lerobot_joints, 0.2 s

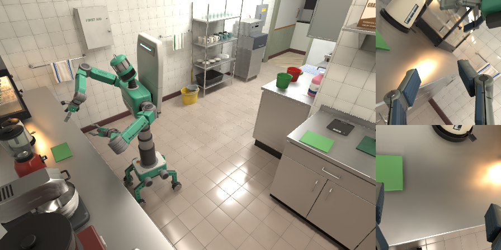R joints 122 22 65 108 69 76 95, 586 -131 205, 68 -17 -71, -15 -98 9, 116. L joints 87 36 57 133 133 -61 -6, 439 25 119, 68 -72 8, -46 -35 81, 52. Torso joints 333. Base. Camera 492 1609 1146, -42 -70 -58, -85 52 0
{"right_j1.pos": 121.5, "right_j2.pos": 22.2, "right_j3.pos": 65.4, "right_j4.pos": 107.8, "right_j5.pos": 69.0, "right_j6.pos": 76.5, "right_j7.pos": 95.1, "right_grip.pos": 100, "left_j1.pos": 86.6, "left_j2.pos": 36.5, "left_j3.pos": 57.0, "left_j4.pos": 132.7, "left_j5.pos": 133.3, "left_j6.pos": -61.2, "left_j7.pos": -6.2, "left_grip.pos": 45, "t1.pos": 333.0, "forward.pos": 0.0, "left.pos": 0.0, "turn_left.pos": 0.0}

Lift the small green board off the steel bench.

{"right_j1.pos": 117.7, "right_j2.pos": 16.0, "right_j3.pos": 65.8, "right_j4.pos": 98.5, "right_j5.pos": 70.7, "right_j6.pos": 75.7, "right_j7.pos": 95.2, "right_grip.pos": 100, "left_j1.pos": 79.5, "left_j2.pos": 33.5, "left_j3.pos": 59.4, "left_j4.pos": 131.3, "left_j5.pos": 133.9, "left_j6.pos": -70.2, "left_j7.pos": -4.4, "left_grip.pos": 45, "t1.pos": 332.9, "forward.pos": 0.0, "left.pos": 0.1, "turn_left.pos": 0.0}
